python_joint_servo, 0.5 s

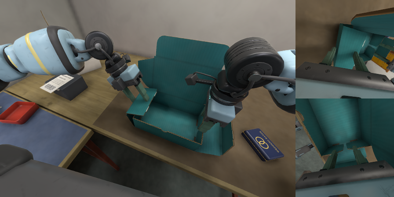R joints 132 36 -89 118 -81 92 4, 434 -123 81, 1 -1 -100, 98 -19 1, 49. L joints 125 47 -87 109 -67 69 -130, 478 109 86, -8 -51 -86, -14 -84 52, 55. Torso joints 315. Base. Head 13 48. Camera 218 18 394, 65 15 -75, 22 -98 0
right.servo_j([2.303, 0.622, -1.555, 2.058, -1.418, 1.613, 0.064])
right.gripper.move(0.049)
left.servo_j([2.190, 0.812, -1.517, 1.902, -1.177, 1.212, -2.268])
left.gripper.move(0.055)
torso.move(0.315)
base.move(0.000, 0.000, 0.000)
head.move(0.222, 0.844)

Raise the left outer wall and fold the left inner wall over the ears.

right.servo_j([2.285, 0.623, -1.569, 2.060, -1.435, 1.599, 0.061])
right.gripper.move(0.050)
left.servo_j([2.403, 0.489, -1.716, 1.916, -1.440, 1.418, -1.904])
left.gripper.move(0.044)
head.move(0.223, 0.844)
